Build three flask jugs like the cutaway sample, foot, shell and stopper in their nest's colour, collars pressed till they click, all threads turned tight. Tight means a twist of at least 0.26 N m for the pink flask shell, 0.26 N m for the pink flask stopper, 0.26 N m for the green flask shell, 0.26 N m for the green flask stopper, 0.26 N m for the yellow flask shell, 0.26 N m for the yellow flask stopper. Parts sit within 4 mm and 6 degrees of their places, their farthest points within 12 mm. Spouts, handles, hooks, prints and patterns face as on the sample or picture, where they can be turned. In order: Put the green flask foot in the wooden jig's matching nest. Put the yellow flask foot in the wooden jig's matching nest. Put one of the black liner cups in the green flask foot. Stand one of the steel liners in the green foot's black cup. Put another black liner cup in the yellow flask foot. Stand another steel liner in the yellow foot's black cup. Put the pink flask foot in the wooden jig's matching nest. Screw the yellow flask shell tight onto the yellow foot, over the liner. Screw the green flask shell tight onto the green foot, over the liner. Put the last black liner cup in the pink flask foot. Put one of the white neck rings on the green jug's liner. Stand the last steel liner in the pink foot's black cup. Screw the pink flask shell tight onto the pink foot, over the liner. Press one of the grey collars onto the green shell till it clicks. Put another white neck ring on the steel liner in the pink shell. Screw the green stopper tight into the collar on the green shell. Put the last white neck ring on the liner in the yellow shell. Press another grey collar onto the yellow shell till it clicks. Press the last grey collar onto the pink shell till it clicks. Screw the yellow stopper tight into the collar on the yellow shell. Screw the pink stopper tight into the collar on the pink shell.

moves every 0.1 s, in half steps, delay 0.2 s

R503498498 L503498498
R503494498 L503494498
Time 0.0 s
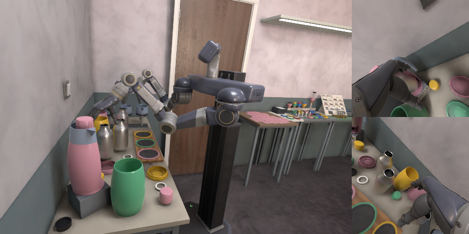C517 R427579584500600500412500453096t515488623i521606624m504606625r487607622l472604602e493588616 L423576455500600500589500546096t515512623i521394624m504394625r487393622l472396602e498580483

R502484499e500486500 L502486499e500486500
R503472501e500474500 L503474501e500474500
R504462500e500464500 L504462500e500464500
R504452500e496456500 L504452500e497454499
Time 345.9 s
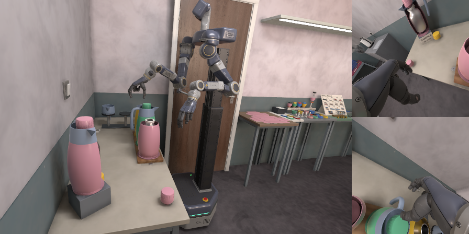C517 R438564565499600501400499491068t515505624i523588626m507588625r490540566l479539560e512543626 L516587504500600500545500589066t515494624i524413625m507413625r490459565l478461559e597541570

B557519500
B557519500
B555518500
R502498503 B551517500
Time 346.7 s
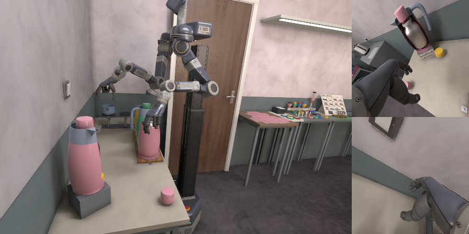C517 R396564537499600501400500491068t515505624i523588626m507588625r490540566l479539560e470543598 L474587476501600500545499589066t515494624i524413625m507413625r490459565l478461559e556540542

B517506500
B508502500
hold
hold
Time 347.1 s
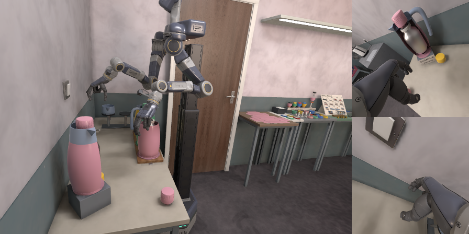C517 R387564530499600502400500491068t515505624i523588626m507588625r490540566l479539560e460543591 L465587469501600501545499589066t515494624i524413625m507413625r490459565l478461559e546540535

hold
hold
hold
hold
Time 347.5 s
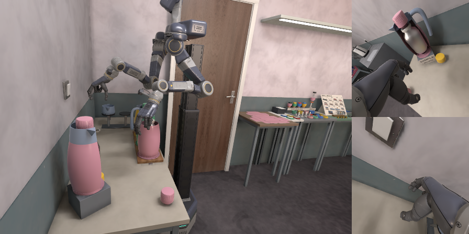C517 R389564531499600501400499491068t515505624i523588626m507588625r490540566l479539560e459543591 L466587470500600500545500589066t515494624i524413625m507413625r490459565l478461559e545540535

hold
hold
hold
R500498512500504500500t500499500i500502500m500502500
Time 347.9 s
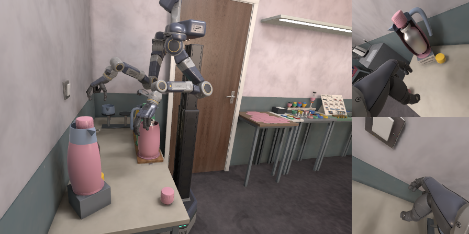C517 R387564531499600501400499491068t515505624i523588626m507588625r490540566l479539560e459543591 L465587470500600500545499589066t515494624i524413625m507413625r490459565l478461559e545541535

R491498521500512500500
R483500535500520500500i500501500m500501500
R477500549500528500500
R475498558498534501500
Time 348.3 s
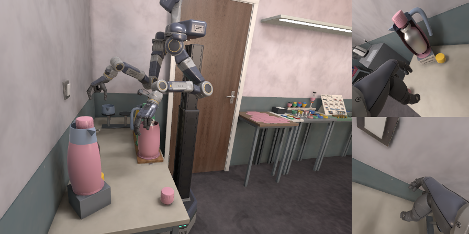C517 R387564534499600501400499497071t515504624i523590626m507590625r490540566l479539560e459543591 L466587470500600500545500589066t515494624i524413625m507413625r490459565l478461559e545541535

R474498560498534501500
R475498562500534500500
R473500561500534500500
R473506561500532500500
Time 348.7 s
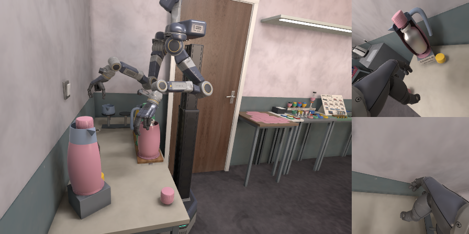C517 R381564546499600501402499522071t515504624i523590626m507590625r490540566l479539560e458544592 L466587470500600500545500589066t515494624i524413625m507413625r490459565l478461559e545541535

R473512561500530500500
R474520563500526500500
R473528566500520500500
R473536566500516500500
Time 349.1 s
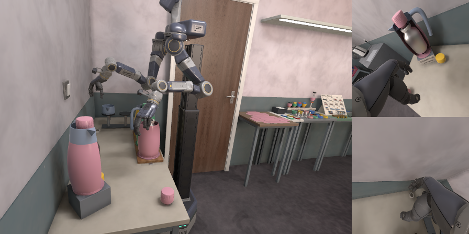C517 R374566559500600500411500545071t515504624i523590626m507590625r490540566l479539560e456544594 L466587470500600500545500589066t515494624i524413625m507413625r490459565l478461559e545541535

R472544564500514500500
R471554567500510500500
R471560567
R471566567
